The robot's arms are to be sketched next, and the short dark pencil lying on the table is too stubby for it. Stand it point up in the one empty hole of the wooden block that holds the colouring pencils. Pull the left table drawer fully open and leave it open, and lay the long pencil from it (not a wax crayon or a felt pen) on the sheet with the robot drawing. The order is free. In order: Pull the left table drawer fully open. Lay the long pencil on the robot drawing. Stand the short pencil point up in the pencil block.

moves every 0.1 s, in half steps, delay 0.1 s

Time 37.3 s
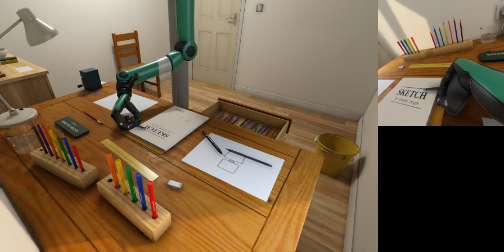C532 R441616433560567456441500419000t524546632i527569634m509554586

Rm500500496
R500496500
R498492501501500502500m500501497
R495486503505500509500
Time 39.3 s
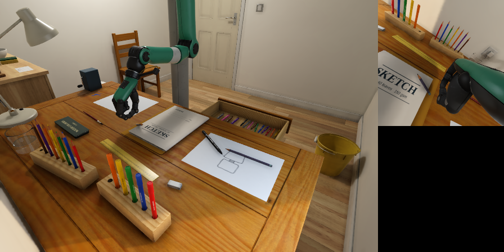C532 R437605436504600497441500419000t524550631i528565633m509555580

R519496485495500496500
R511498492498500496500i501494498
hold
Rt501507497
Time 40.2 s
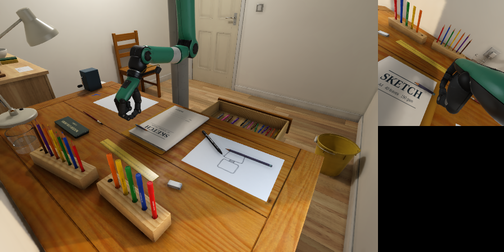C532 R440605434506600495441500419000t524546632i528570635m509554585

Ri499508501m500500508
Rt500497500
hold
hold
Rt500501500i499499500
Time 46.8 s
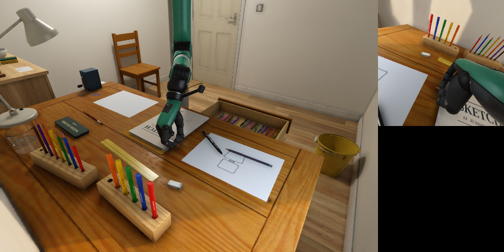C532 R487614399518597486438500422000t524546633i528566636m509556578

R502500499
R504500498
hold
hold
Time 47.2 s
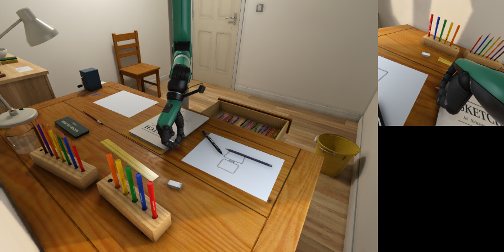C532 R487614399518597486438500422000t524546633i528566636m509556578

hold
Rt500502499i500498499
Rt500501500i500499500
Rt500499500i500501500
Rt500498500i500502500
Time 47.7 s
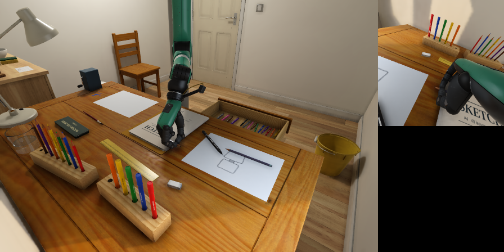C532 R487614399518597486438500422000t524546633i528566636m509556578

Rt500497500i500503500
R500500500t500496500i499506500m500499502
Rt500494500i499508500m500499507
Rt500497500m500498509
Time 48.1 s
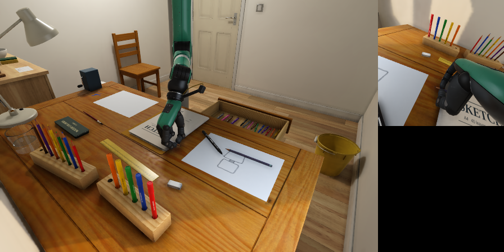C532 R487614399518597486438500422001t524542633i527572636m509555579

Rt500499500m500499509
Ri500501499m500500507
R500500500502500504500m500501505
R502498499507500510500
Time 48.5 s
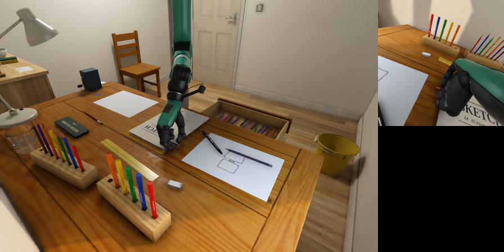C532 R487615399517598486438500422005t524540633i527576635m509554591

R502498499514500518500
R504498498519500526500
R504498498523498531500
R503498496526498531500
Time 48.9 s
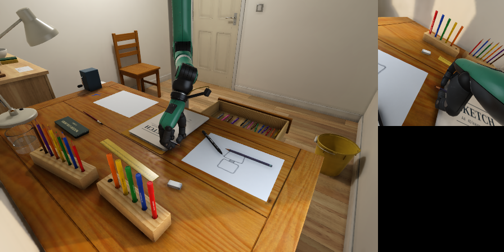C532 R487614399502600498438499421005t524540633i527576635m509554592

R504500498526500531500
R504500498524498532500
R502500499524498532500
R502500499525500530500
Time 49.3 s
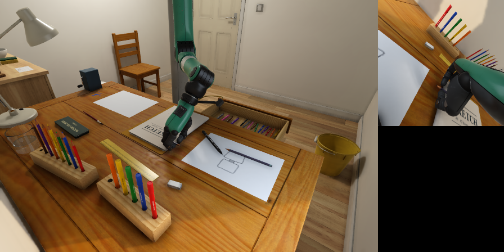C532 R487614400477596516439499420005t524540633i527576635m509554592

R504500498525498530500
R504500498523498531500
R502502499523498531500
R502502499523498531500
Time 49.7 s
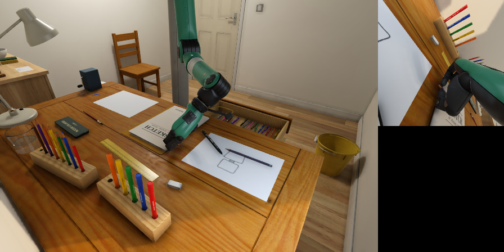C532 R486614400455583533440499420005t524540633i527576635m509554592

R499502498521500527500
R500502500516500521500
R500500500511500512500
R502500499505500504500
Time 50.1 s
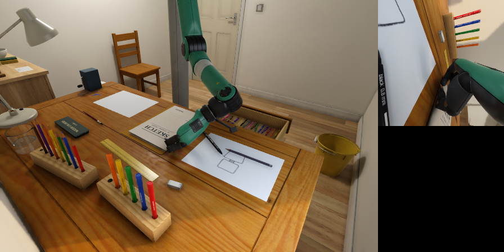C532 R485614401441568543440500420005t524540633i527576635m509554592

hold
hold
hold
Rt500503500i500498500
Rt500505500i500495500
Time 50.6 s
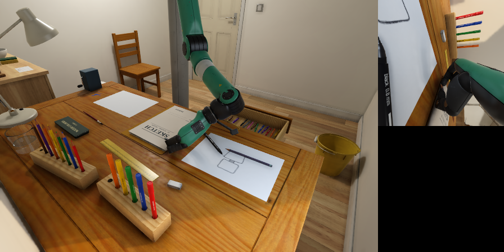C532 R485614401440567544440500420005t524540633i527576635m509554592

hold
Rt500504500i501495500
Rt500503500i501495500
Rt500499500i500499500
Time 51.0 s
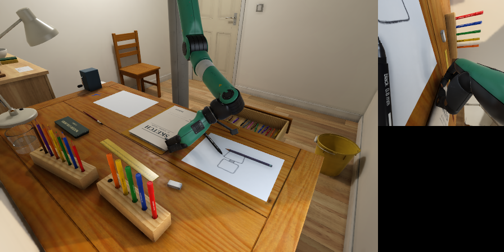C532 R485614401440567544440500420000t524544633i527571635m509554592

Rt500502498i500498498m500500499
Rt501506496i501495496m500500496
Rt501509495i501493496
Rm500500496
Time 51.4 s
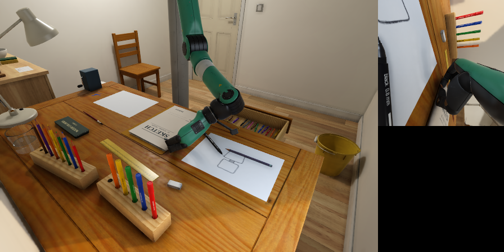C532 R485614401440567544440500420000t524545633i527569634m509554591

Rt501508496i501493497m500500496
Rm500500496
Rm500500496
Rt502509497i502492497m500500496
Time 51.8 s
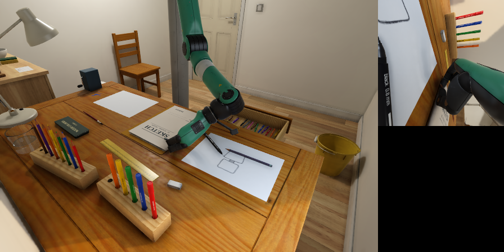C532 R485614401440567544440500420000t524546632i527569634m509554585

R500494500
R502488499498500496500t502509496m500500497
R508484494491500487500
R513482491484500479500m500501498
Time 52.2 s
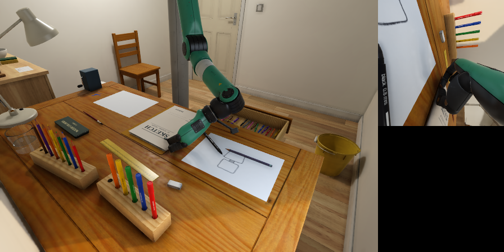C532 R486613401441568544440500420000t524546633i529569635m509555581

R518478486479500473500
R519480485476500468500
R519482485475500466500
R518486486475500466500
